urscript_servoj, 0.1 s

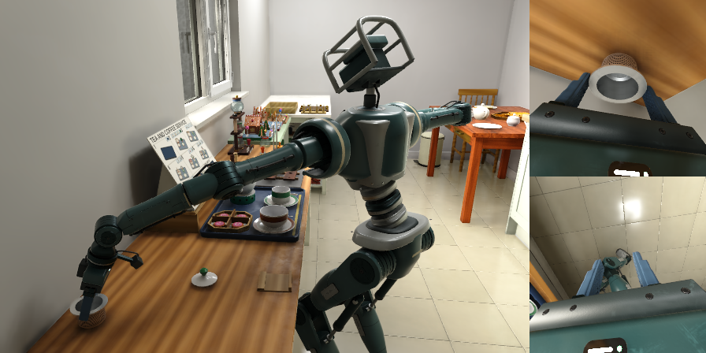R joints 79 111 -88 135 -93 82 -110, 240 -421 873, 0 0 -100, -71 -71 0, 49. L joints 58 84 -100 24 -47 51 -13, 233 864 795, 19 29 -94, -82 57 1, 87. Torso joints 333. Base. Camera -688 1079 1411, 71 -62 -33, -66 -75 -2
servoj([1.3779, 1.9293, -1.5305, 2.3558, -1.6272, 1.4244, -1.9218]) # right
rq_move(141) # right
servoj([1.0064, 1.4679, -1.7519, 0.4268, -0.8161, 0.8891, -0.2259]) # left
rq_move(53) # left
set_torso([0.333])
set_base([0.000, 0.000, 0.0000])

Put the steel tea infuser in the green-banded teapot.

servoj([1.3778, 1.9298, -1.5309, 2.3554, -1.6273, 1.4238, -1.9227]) # right
servoj([1.1430, 1.5578, -1.7128, 0.5648, -1.0400, 0.9222, -0.1184]) # left
rq_move(76) # left
set_base([0.000, 0.000, -0.0003])
